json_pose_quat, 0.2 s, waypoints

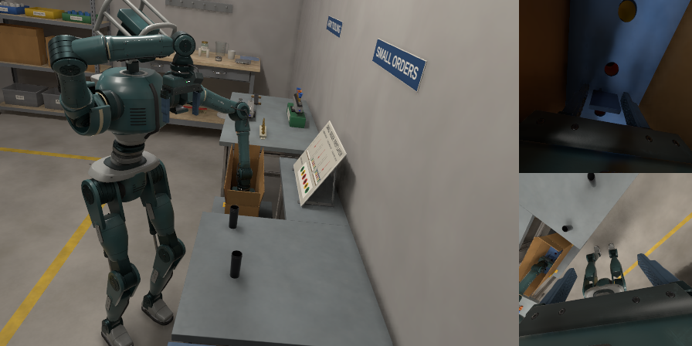R 401 -113 1301, 0 0 -100, 0 -100 0, 110. L 261 456 642, 1 -1 -100, 81 59 0, 58. Base. Camera 1220 -903 1685, -49 75 -44, 80 59 12
{"right": {"position": [0.401, -0.113, 1.301], "rotation": [0.001, -1.000, 0.001, -0.001], "gripper": 0.110}, "left": {"position": [0.261, 0.456, 0.642], "rotation": [0.005, 0.453, 0.892, -0.001], "gripper": 0.058}, "base": [0.000, 0.000, 0.000]}

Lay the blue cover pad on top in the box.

{"left": {"position": [0.261, 0.457, 0.662], "rotation": [0.005, 0.456, 0.890, 0.001]}}
